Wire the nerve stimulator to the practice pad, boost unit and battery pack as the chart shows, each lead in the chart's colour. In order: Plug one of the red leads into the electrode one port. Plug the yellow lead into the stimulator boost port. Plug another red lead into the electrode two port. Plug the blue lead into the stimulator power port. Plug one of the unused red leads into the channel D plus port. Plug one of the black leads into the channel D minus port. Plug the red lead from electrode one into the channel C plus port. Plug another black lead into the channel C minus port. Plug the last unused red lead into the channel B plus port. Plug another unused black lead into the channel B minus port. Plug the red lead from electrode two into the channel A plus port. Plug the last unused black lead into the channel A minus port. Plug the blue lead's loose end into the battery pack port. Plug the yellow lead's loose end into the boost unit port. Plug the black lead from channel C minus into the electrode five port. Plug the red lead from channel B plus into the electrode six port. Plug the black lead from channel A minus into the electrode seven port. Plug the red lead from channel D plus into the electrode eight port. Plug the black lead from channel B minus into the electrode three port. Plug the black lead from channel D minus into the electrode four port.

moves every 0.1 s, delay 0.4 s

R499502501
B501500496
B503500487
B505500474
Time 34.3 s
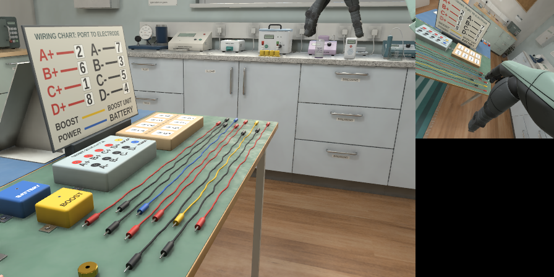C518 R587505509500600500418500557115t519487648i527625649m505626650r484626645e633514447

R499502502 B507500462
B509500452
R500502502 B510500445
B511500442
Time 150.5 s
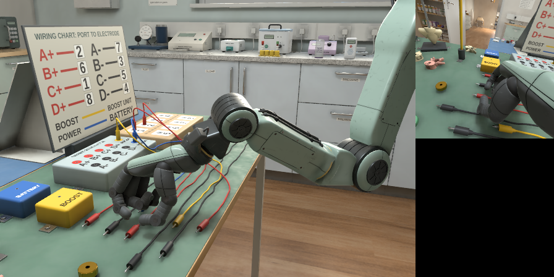C518 R470588394474589463411493545008t522537629i524576630m508552590r486548580e586575437

R501508499i500500501
hold
hold
Rt499498501
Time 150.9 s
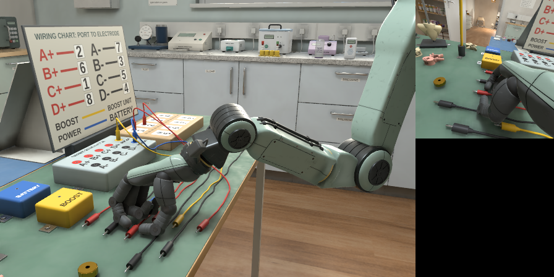C518 R469591394473589462411493545007t522538628i524575630m508552590r486548580e587575437

R499507500500500500500t499499501i500498500
Rt499503501i500495500
Ri500495500
Ri500495500
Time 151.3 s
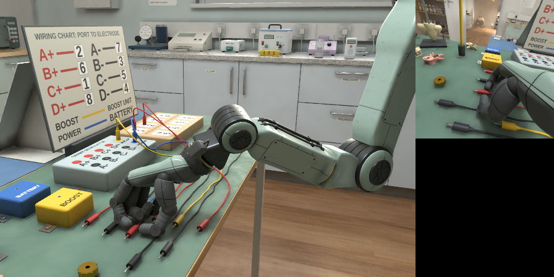C518 R470591394474589462411493545006t523538628i524575631m508552590r486548580e587575437

Ri501495500
Rt499502501i501495500
Rt499503501i501494500
Rt499501500i500497498
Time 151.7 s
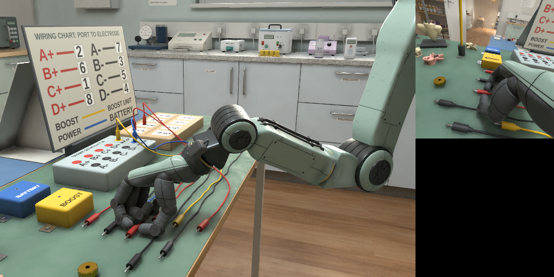C518 R470591394474589462411493545002t523540628i524570631m508552590r486548580e587575438

Rt499506498i501494496m500500497r500500497
Rt500510496i502490494m500499496r500500496
Rt500511496i502490495
Rm500500496r500500497
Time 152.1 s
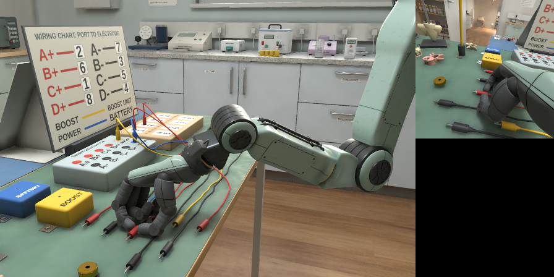C518 R470591394474589462411493545000t523541628i525566632m508552590r486548580e587575438

Rm500500496r500500497
R500507499m500500496r500500497
Ri502490495m500500496r500501497
Rm500500496r500501497
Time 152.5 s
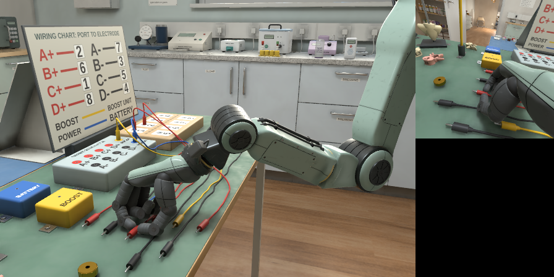C518 R470591394474589462411493545000t524541628i525565630m508551586r487548576e587575438

R500505500
R500495502i501490494m500501497r500501497
R501481506
R499464512502499500500t500510496i501491495m500501498r500501498
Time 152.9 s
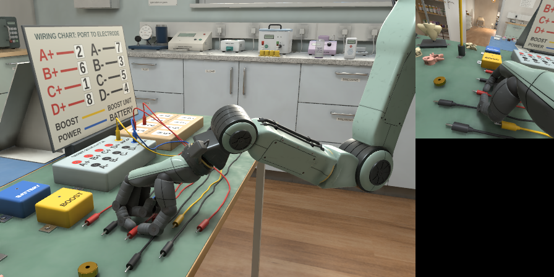C518 R470591394474589462411493545000t524541628i526565631m508552580r486549571e588575438

R497455519505498500500t500509497m500502499r500502499
R491452525512496500500t500510496
R487453529518494499500t500511495i501490494
R485455533522492499500i501489494
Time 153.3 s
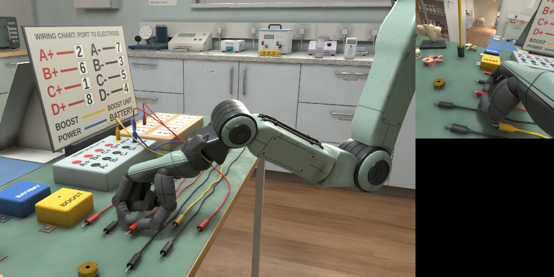C518 R470585396474589463411493545000t523541628i525565631m508553577r486550568e585575437

R483459536524491499500
R482467538525491500500
R482477538526491500500
R482487539527491499500
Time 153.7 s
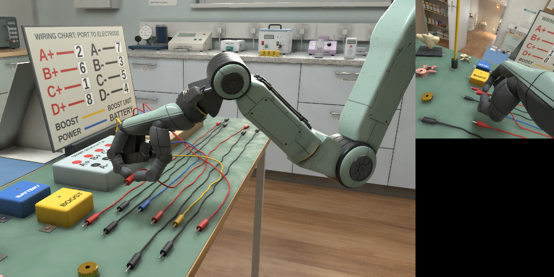C518 R466565408476595479408485537000t523542629i525565631m508555576r486552568e571570435

R482494539527490499500
R482499541527490500500
R482502542527490501500
R481504544528490501500
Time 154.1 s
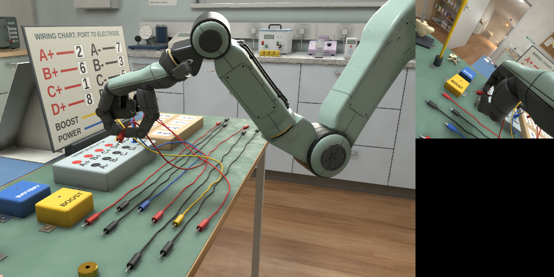C518 R458552427477596513404475515000t522542629i525565631m508555576r486552568e560564435

R481505545528490500500
R481507545527490500500
R482508544527490501500
R483511543527490501500
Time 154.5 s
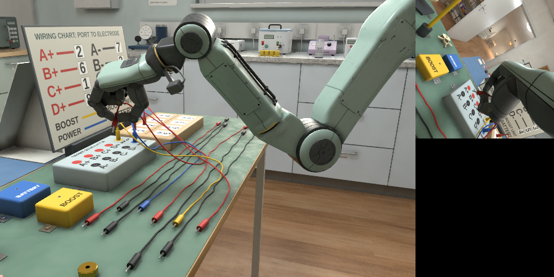C518 R448550449471581551404475486000t522542629i525565631m508555576r486552568e559564439

R484516540526490501500
R487527532519492501500
R491536523510496501500
R496535511504498501500
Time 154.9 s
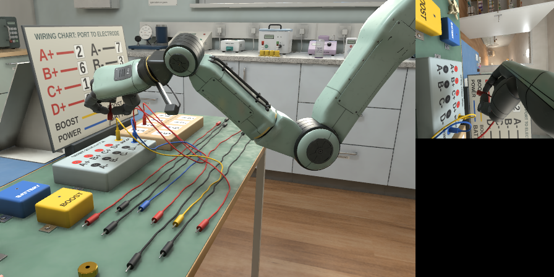C518 R439552470462555574408486464000t522542629i525565631m508555576r486552568e562566445

R499527502
R500516499t501510495i502490494
Rt500507497i501493496r500500499
Rt500506498i501494497
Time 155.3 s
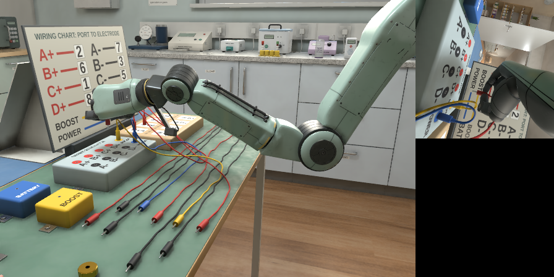C518 R434562481457541580411493456000t522542629i525565631m508555576r486552568e567569449

hold
hold
hold
R500502500
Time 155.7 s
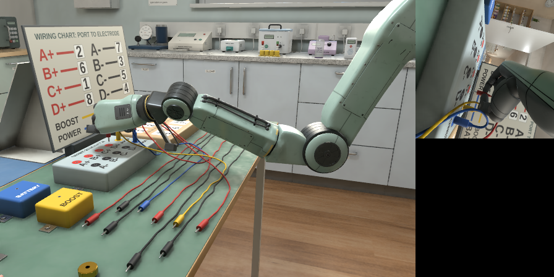C518 R434567481456540580411493455000t522541629i525565632m508555576r486552567e568569448

hold
hold
hold
R500503499498500500500
